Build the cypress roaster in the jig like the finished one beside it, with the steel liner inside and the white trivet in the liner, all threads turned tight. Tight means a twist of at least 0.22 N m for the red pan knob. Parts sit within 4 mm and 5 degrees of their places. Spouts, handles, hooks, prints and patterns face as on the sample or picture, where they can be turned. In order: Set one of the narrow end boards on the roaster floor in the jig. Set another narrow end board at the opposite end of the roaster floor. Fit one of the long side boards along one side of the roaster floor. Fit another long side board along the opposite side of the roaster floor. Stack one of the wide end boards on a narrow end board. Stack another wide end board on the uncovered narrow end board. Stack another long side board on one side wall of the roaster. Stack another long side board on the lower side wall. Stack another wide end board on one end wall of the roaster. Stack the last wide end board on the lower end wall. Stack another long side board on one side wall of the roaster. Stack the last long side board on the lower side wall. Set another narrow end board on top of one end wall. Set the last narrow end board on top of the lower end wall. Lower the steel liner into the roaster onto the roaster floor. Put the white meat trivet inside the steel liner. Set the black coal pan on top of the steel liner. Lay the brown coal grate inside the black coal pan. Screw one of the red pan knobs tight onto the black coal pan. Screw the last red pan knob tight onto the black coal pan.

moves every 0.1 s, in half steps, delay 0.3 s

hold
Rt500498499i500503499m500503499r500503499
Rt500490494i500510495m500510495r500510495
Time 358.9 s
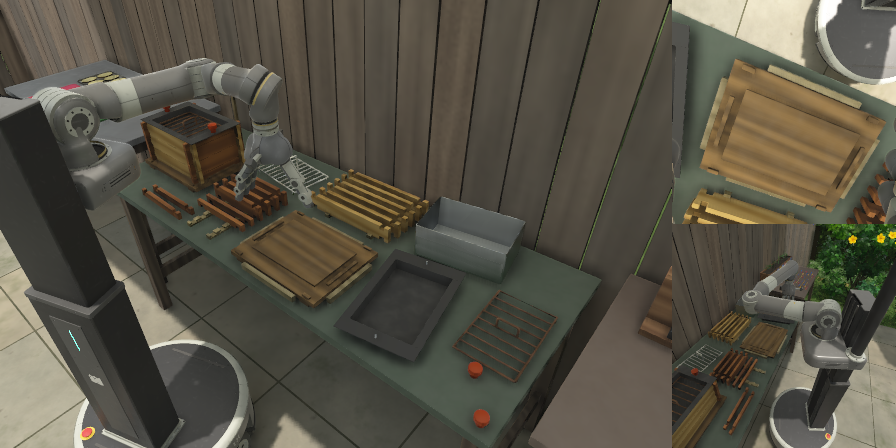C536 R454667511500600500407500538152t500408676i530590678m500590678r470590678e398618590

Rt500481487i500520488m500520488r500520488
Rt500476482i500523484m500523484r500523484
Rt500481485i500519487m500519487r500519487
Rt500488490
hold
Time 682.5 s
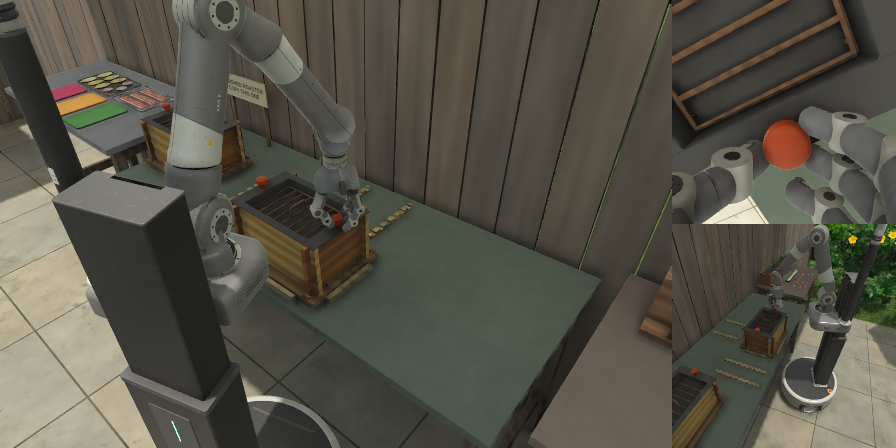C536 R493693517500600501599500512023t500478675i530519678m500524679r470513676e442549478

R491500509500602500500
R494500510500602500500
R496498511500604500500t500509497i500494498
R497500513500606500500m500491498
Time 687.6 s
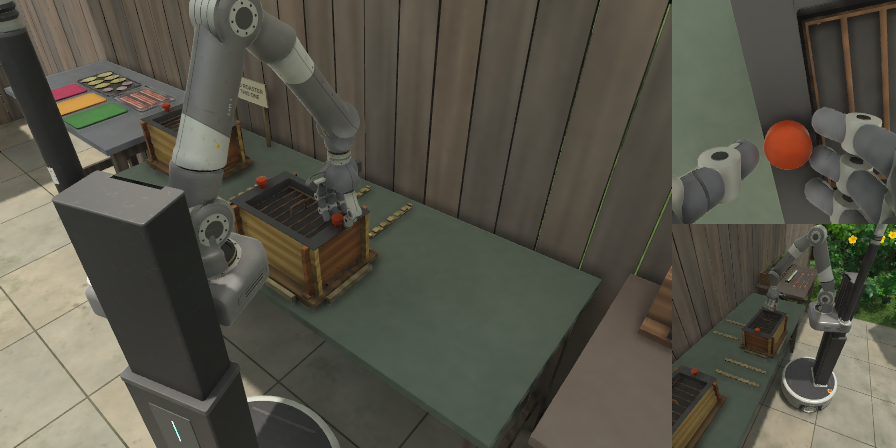C536 R496693522500600500445500583030t500472675i530526678m500526678r470526678e450550475

Rt500505498i500498499m500494498r500498499
Rt500515494i500494497m500489497r500494497
Rt500516494i500493497m500489497
Rt500514495i500494498
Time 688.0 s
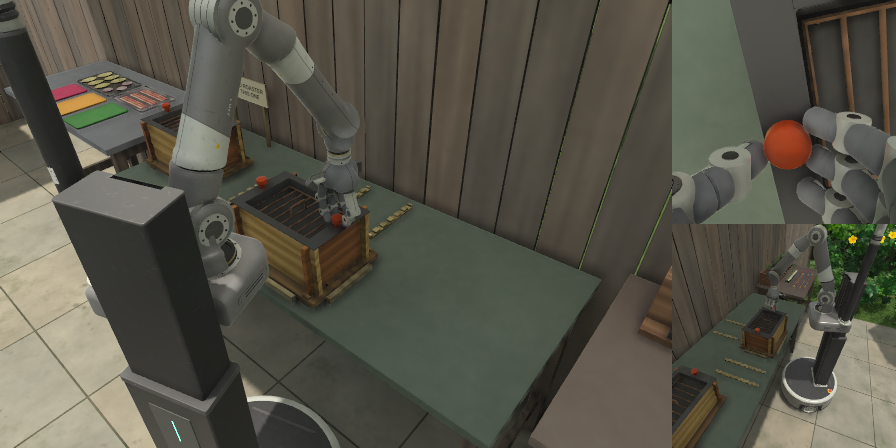C536 R496693522500600500445500584027t500476676i530522678m500526678r470521678e450550475

Rr500498500
Rt500512495
Rt500511496
hold
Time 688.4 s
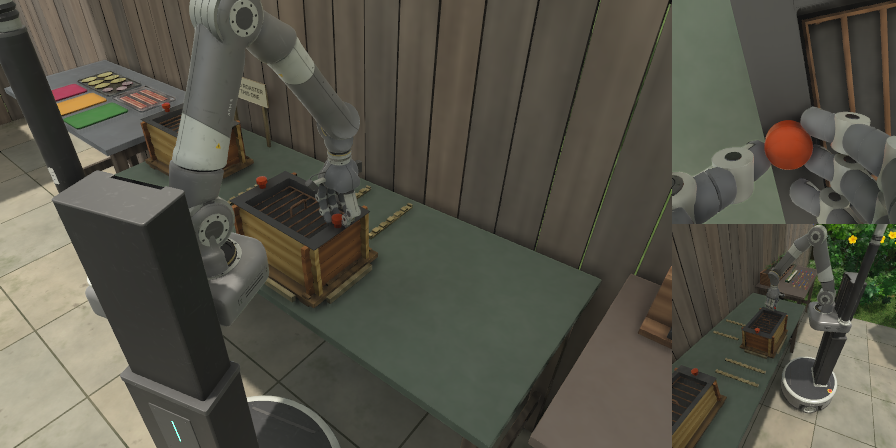C536 R496693522500600500445500584023t500479675i530521677m500525678r470515676e450550475

R500498500498504501500t500510497i500495499m500490498r500501501
R501500497498526501500
R501500493500554500500r500501500
R500500491500582500500t500509497i500496499m500491498
R498500487500602500500t500510496i500495498m500490497
R496500488500606500500t500512496i500494498m500488497r500498500
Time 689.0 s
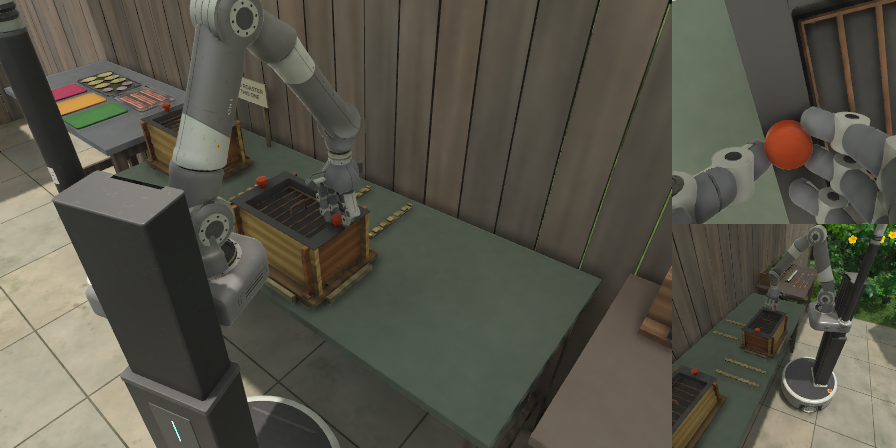C536 R496693521499600500464500593023t500479675i530521678m500525678r470516677e450550476

R493500490500606500500
R491500491500606500500
R489500492498606501500
R488500495498604501500t500510496m500489497r500501500
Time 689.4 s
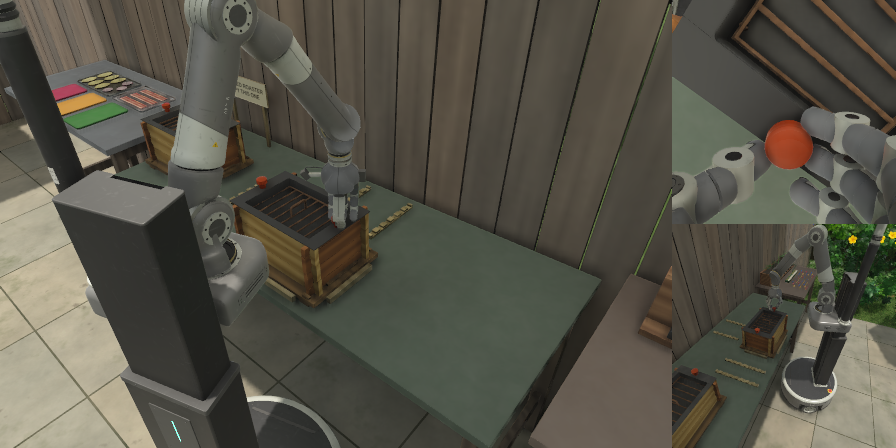C536 R496693519499600501531500595023t500479675i530521678m500525679r470516676e447549477

R489500496500600500500t500509497i500495499
R488500499500600500500t500508497r500502500
R487500502498600501500
R488500504498600501500m500490497
